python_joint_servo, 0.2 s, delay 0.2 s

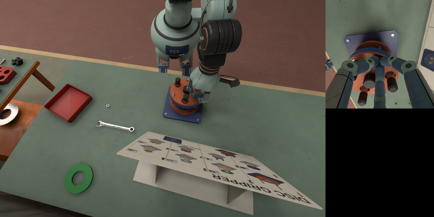R joints -5 23 92 -2 55 56, 502 47 125, 0 -1 -100, 65 -76 1, 3, tips 0 -10 146, 8 5 145, -8 5 146. Torso joints 224. Base. Camera 817 -82 614, -48 -1 -88, 1 100 -2
arm.servo_j([-0.095, 0.397, 1.610, -0.027, 0.961, 0.970])
arm.gripper.move(0.003)
arm.move_thumb(0.000, -0.010, 0.146)
arm.move_index(0.008, 0.005, 0.145)
arm.move_middle(-0.008, 0.005, 0.146)
torso.move(0.224)
base.move(0.000, 0.000, 0.000)

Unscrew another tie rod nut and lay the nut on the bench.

arm.servo_j([-0.092, 0.403, 1.610, -0.019, 0.958, 0.104])
arm.gripper.move(0.000)
arm.move_thumb(0.000, -0.005, 0.144)
arm.move_index(0.004, 0.001, 0.144)
arm.move_middle(-0.004, 0.003, 0.144)
